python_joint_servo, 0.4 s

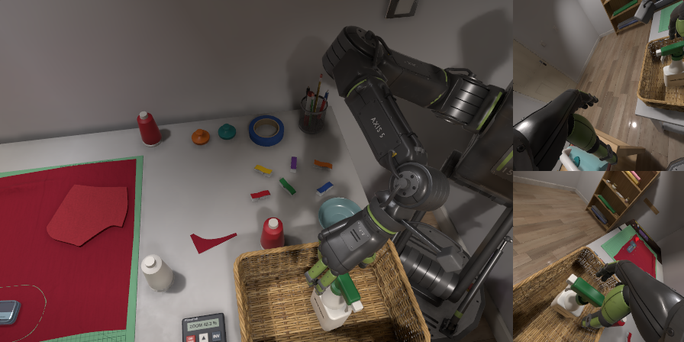R joints 129 42 -117 100 81 -80 84, 539 -240 233, 0 1 -100, 88 -48 -1, 80, tips 15 -2 125, 24 94 126, 6 92 126, -10 41 64, -22 41 55. L joints 127 30 -86 110 92 -94 79, 419 62 327, 0 0 -100, -100 0 0, 96, tips 15 12 123, 21 -106 124, 4 -106 125, -13 -107 122, -28 -104 102. Torso joints 383. Camera 805 -218 864, -46 -36 -81, -60 80 -1
right.servo_j([2.255, 0.732, -2.051, 1.751, 1.419, -1.399, 1.464])
right.gripper.move(0.080)
right.move_thumb(0.015, -0.002, 0.125)
right.move_index(0.024, 0.094, 0.126)
right.move_middle(0.006, 0.092, 0.126)
right.move_ring(-0.010, 0.041, 0.064)
right.move_little(-0.022, 0.041, 0.055)
left.servo_j([2.222, 0.527, -1.505, 1.912, 1.598, -1.635, 1.387])
left.gripper.move(0.096)
left.move_thumb(0.015, 0.012, 0.123)
left.move_index(0.021, -0.106, 0.124)
left.move_middle(0.004, -0.106, 0.125)
left.move_ring(-0.013, -0.107, 0.122)
left.move_little(-0.028, -0.104, 0.102)
torso.move(0.383)

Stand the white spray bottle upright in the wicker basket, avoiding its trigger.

right.servo_j([2.383, 0.721, -2.008, 1.705, 1.541, -1.505, 1.375])
right.gripper.move(0.096)
right.move_thumb(0.015, -0.012, 0.123)
right.move_index(0.024, 0.106, 0.124)
right.move_middle(0.006, 0.106, 0.126)
right.move_ring(-0.010, 0.041, 0.065)
right.move_little(-0.022, 0.041, 0.058)
